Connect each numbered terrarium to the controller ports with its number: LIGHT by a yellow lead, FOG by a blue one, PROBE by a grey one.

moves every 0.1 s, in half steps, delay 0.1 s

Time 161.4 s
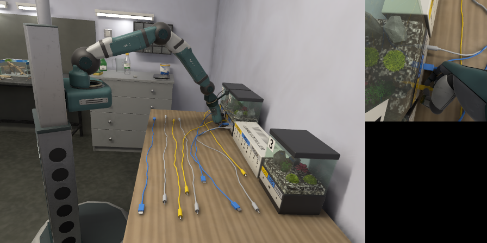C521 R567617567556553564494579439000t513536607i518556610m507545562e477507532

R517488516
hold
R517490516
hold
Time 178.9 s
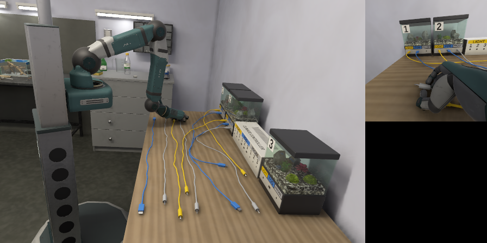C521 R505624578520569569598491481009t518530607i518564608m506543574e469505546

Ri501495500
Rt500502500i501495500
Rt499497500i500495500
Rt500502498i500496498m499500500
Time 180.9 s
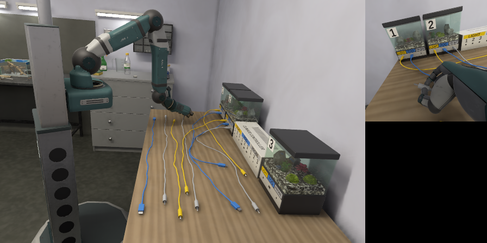C521 R515615580518564575593514466000t518535606i519556608m506544563e465494542

R574470506526542542500t501517489i504483488
R574476506524542540500t501519488i504481487
R576490507524544540500t502521486i505480485
R576504507522546540500t502522485i505479484
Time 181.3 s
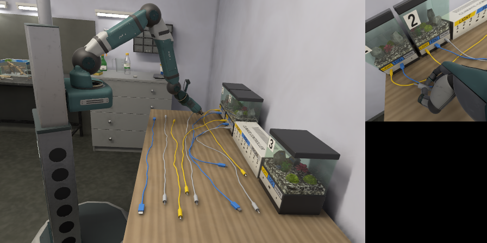C521 R531609582524555580570547447000t518535606i519556608m506544563e463489538

R576514508520546539500t502524484i505477483
R576518508519548537500
R572524508517548534500
R568526507514546532500
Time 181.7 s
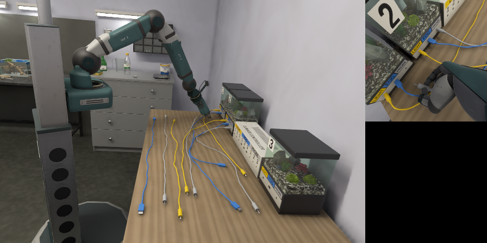C521 R547612585537552577532571437000t518535607i519556609m506544563e467494539

R554524506511536525500
R534518501507524516500
R518510500503514507500
R508502500502506502500t502522485i505479484m500501499
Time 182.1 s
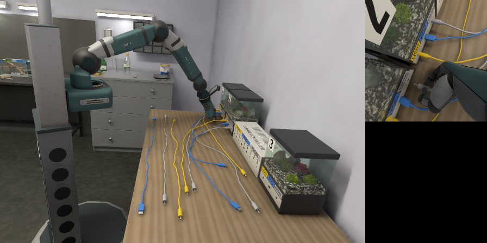C521 R558617586546553571505578438000t518535607i519556609m506544563e472504541

Rt501518488i504482487m500501498
R500500500t500514491i503486490
Rt500512493i503488492
hold
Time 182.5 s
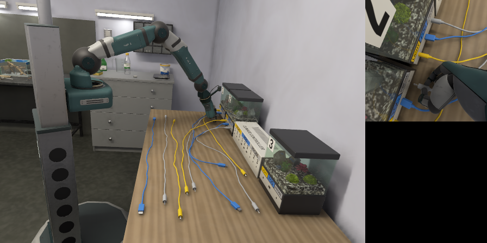C521 R558617586547553571504579438001t518535607i519556609m506545562e473506541

hold
R502500498504506499500
R506502499509514496500m500500501
R510502500509512496500
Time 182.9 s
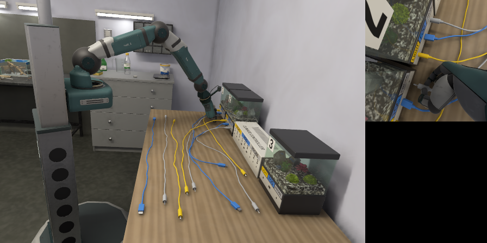C521 R559617586548552570503579439001t518535607i518556609m506545561e473506541

R510500500
R510500500
R510500500
R510500500500502500500
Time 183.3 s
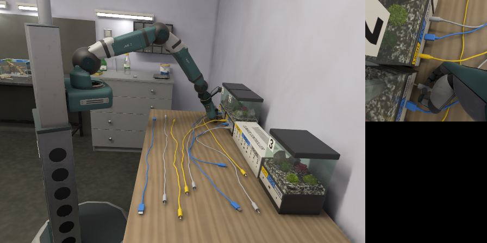C521 R561617586553549570501581442001t518535607i518556609m506545562e473507541

R510500500
R508500500
R506500499
R504498501
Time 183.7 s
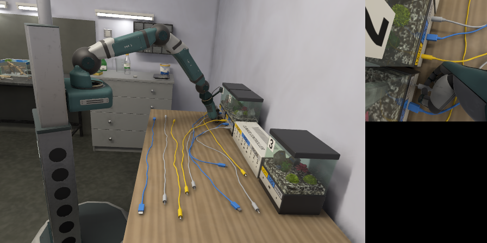C521 R563617586553549569501581442001t518535607i518556609m506545562e474508541

Ri503487491
R502498500t501515491i503485489
Rt501518489i504482487
Rt502520487i505481485
